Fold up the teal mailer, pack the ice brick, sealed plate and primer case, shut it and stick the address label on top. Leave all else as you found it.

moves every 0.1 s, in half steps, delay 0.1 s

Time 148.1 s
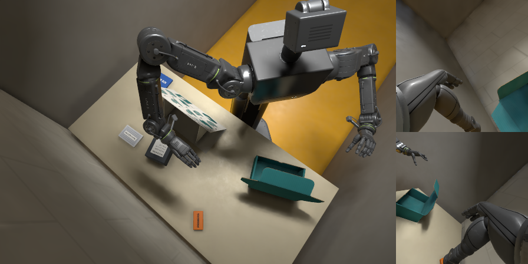C570 R478730306530592474569460440080t512489603i518587605m503590605r489590602l477588586e456638369 L650745313442534426511593534081t512510603i518414605m503411606r490410603l476412586e674726420

hold
hold
hold
hold
B498499498
B491496491
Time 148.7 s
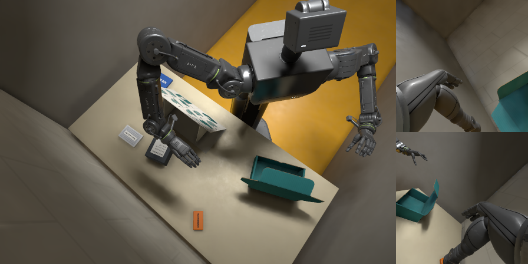C570 R478730306530592474569460440080t512489603i518587605m503590605r489590602l477588586e456638369 L650745314442534426511593534081t512510603i518414605m503411606r490410603l476412586e674726420

B481493482
B471489472
B462485463
B453482454
B446480447
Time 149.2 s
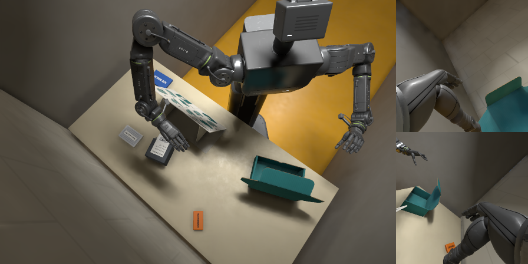C570 R466730323528592472565460435080t512489603i518587605m503590605r489590602l477588586e449638387 L639746317436534431514593533081t512510603i518414605m503411606r490410603l476412586e670725422

L498498502 B441478442
B437477438
B434476436
B432476435
B433476436
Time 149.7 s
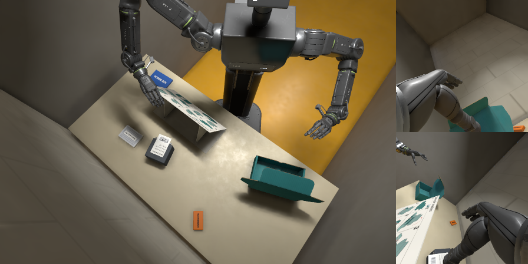C570 R437730381521592466548460422080t512489603i518587605m503590605r489590602l477588586e437638441 L603745336422534448521593529081t512510603i518413605m503411606r490410603l476412586e660726429

B436477438
B441479442
B447481447
B454483455
B462485463
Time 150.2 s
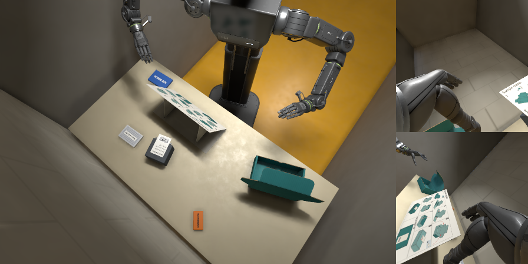C570 R424730434514591462532460414080t512489603i518587605m503590605r489590602l477588586e436638498 L579745357413534463527593524081t512510603i518413605m503411606r490410603l476412586e651726438

B472489472
B482493481
B492496492
hold
hold
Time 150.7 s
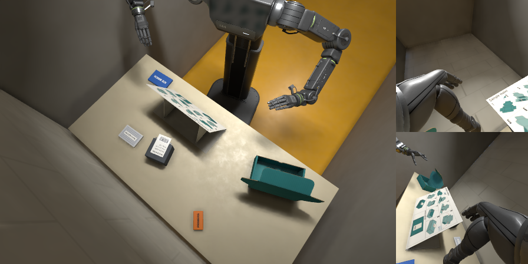C570 R422730459511592461524460412080t512489603i518587605m503590605r489590602l477588586e439638522 L569745369410534471529593522081t512510603i518413605m503411606r490410603l476412586e648726442

hold
hold
hold
hold
hold
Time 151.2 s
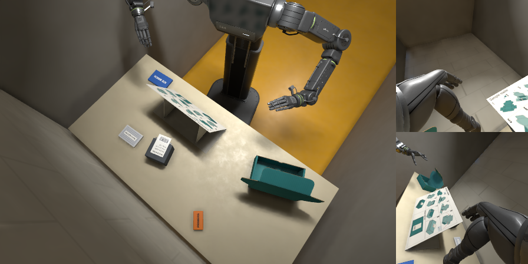C570 R422730458511592461524460412080t512489603i518587605m503590605r489590602l477588586e439638521 L569745368410534471529593522081t512510603i518412605m503411606r490410603l476412586e648726443

hold
hold
hold
hold
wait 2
R500522496509510500500
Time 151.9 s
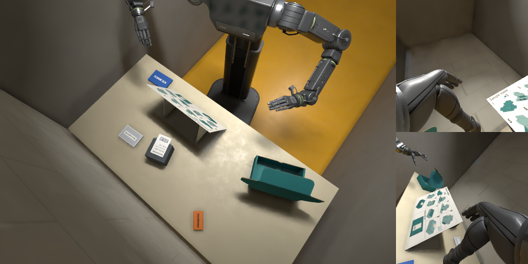C570 R422730458511592461524460412080t512489603i518587605m503590605r489590602l477588586e439638521 L569745368410534471529593522081t512510603i518412605m503411606r490410603l476412586e648726443

R499546489521522501500
R499564485528530502500
R499568485532532502500
R499568485532532502500
R500568487532532502500
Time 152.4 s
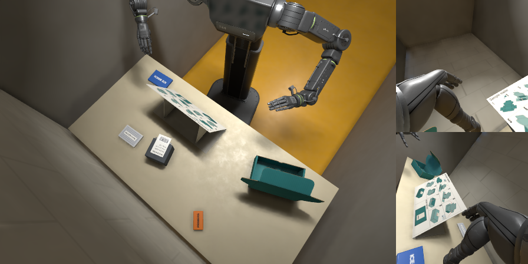C570 R421741455505597475509475404080t512489603i518587605m503590605r490590602l477588586e436641521 L569745368411534471529593522081t512510603i518412605m503411606r490410603l476412586e648726443

R498568487530532503500
R499570489529534501500
R498574487525534501500
R502578486520536499500
R499584483512538501500
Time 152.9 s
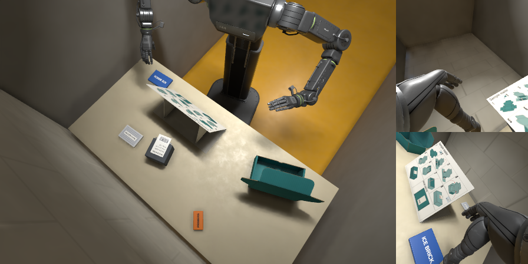C570 R420756454501600496484496401080t512489603i518587605m503590605r490590602l477588586e431659530 L569745368410534471529593522081t512510603i518412605m503411606r490410603l476412586e648726443

R498590481505542502500
R497594479502544504500
R497596479499544503500e462578458 Le500500500
R497596484497542504500e454556431
R496600486497538504500e443538408
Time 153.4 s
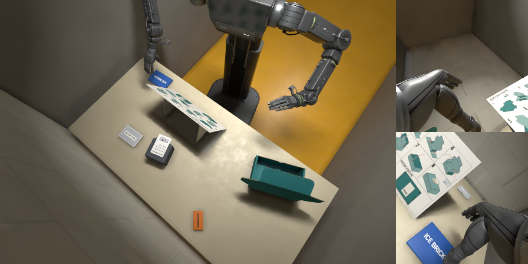C570 R420774450500600500458500409080t512489603i518587605m503590605r490590602l477588586e426685532 L569745368411534471529593522081t512510603i518412605m503411606r490410603l476412586e648726443

R498606492497526504500
R499608494
R504580498498504501500e472530423
R504544500
R504514503
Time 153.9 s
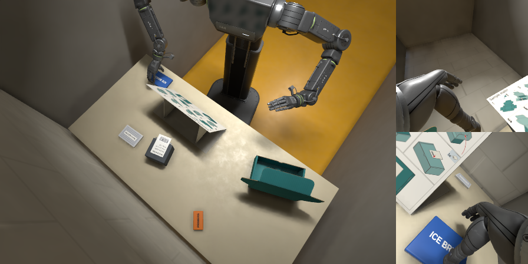C570 R419797448498600498443497418080t512489603i518587605m503590605r490590602l477588586e415693511 L569745368411534471529593522081t512510603i518412605m503411606r490410603l476412586e648725443

hold
hold
hold
Ri500502499
Rt500497500i500505498m500501500
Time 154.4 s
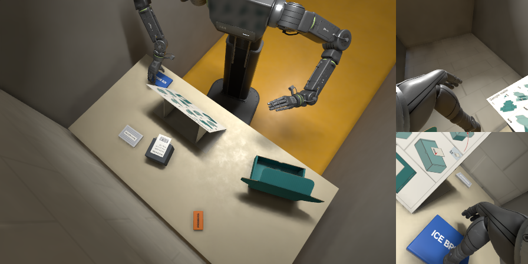C570 R420797448498600498442497418080t512489603i518587605m503590605r490590602l477588586e415695510 L569745368410534471529593522081t512510603i518412605m503411606r490410603l476412586e648726443

Rt501491496i500513494m500507496r500504498l500502499
Rt500485491i500518490m500515491r500512494l499506496
Rt500484488i500521486m500516489r500514491l498513489
Rt499488490i500514490r500514490l498514487
Ri500509492m500508493l499510490
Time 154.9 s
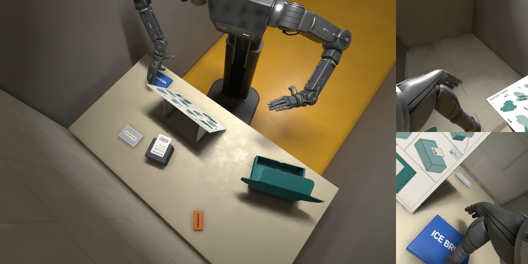C570 R420797448498600498442497418080t512476595i518602598m503602598r489600597l476593582e415695510 L569745368410534471529593522081t512510603i518412605m503411606r490410603l476412586e648726443

Rt500497497i500506494m500505496r500507494
Ri500505494
Ri500504495l499503496
Ri500503496
Ri500503497l499503496
Ri500502497
Ri501502497l499503496
Ri501502497
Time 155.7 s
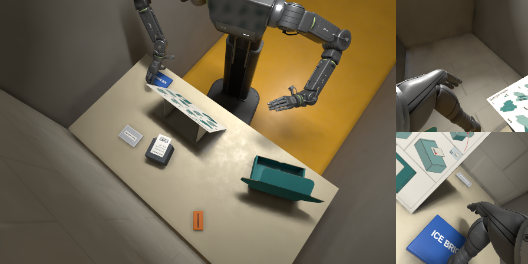C570 R420797448498600498442497418080t512469589i518610592m503611591r489611588l475603572e415695510 L569745368410534471529593522081t512510603i518412605m503411606r490410603l476412586e648726443

Ri501503496
Ri500503496
Ri500503496
Ri500502497
Ri500502497
Ri500502497
Ri500502497
Ri500502497
Ri500502497
Ri500502496
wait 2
Ri500499500
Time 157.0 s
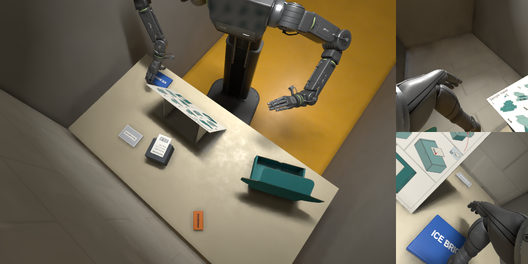C570 R420797448498600498442497418080t512469589i517611590m503611591r489611588l474604571e415695510 L569745368410534471529593522081t512510603i518412605m503411606r490410603l476412586e648726443

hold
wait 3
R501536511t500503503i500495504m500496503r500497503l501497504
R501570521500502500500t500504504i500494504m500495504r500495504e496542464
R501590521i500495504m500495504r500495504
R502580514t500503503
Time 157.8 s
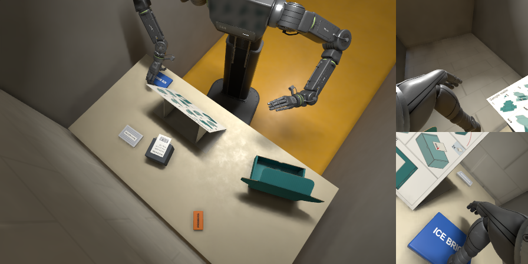C570 R419802449498600498442497418080t512471591i517606593m503608593r489608590l475602573e414697507 L569745368410534471529593522081t512510603i518412605m503411606r490410603l476412586e648726443

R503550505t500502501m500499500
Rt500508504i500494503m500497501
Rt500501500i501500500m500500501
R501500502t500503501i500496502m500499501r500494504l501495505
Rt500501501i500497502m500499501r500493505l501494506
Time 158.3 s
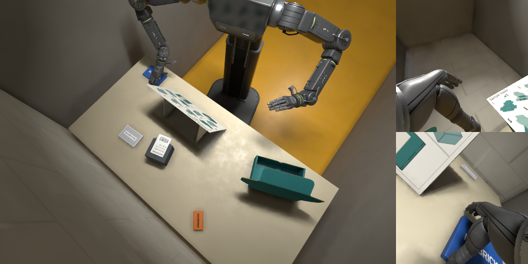C570 R420813451499600498442497419080t512476595i517602596m503604595r489605592l475602574e414704501 L569745368411534471529593522081t512510603i518412605m503411606r490410603l476412586e648725443

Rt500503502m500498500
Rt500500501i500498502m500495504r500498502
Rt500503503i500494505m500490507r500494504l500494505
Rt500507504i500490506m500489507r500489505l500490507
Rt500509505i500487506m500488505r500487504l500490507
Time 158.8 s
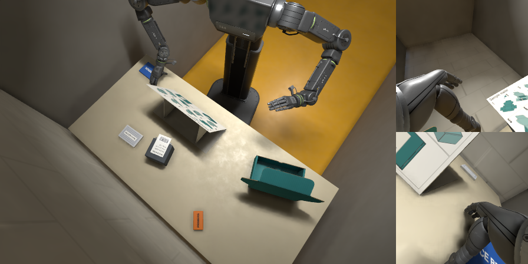C570 R420813451499600498442497419080t512479597i517598599m503599600r490598598l476595581e414704501 L569745368410534471529593522081t512510603i518412605m503411606r490410603l476412586e648725443

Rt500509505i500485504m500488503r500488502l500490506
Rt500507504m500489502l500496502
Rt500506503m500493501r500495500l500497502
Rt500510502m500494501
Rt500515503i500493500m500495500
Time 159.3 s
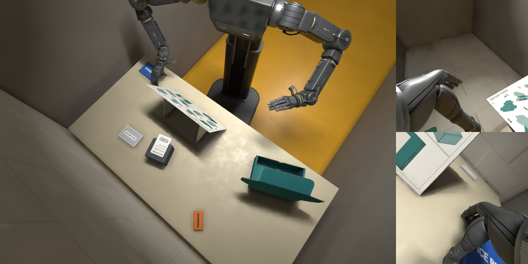C570 R420813451498600498442497419080t512489603i517580606m503584605r490582602l477582589e414704501 L569745368410534471529593522081t512510603i518412605m503411606r490410603l476412586e648725443

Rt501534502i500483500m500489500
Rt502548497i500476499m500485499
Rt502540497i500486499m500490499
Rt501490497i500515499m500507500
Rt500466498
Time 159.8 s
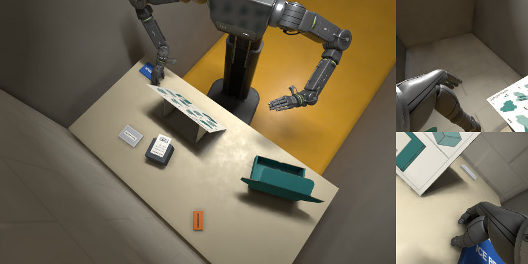C570 R420812452499600498442498419024t513528605i517559605m504569605r490581602l476582589e414704502 L570745368410534471528593522081t512510603i518412605m503411606r490410603l476412586e648725443

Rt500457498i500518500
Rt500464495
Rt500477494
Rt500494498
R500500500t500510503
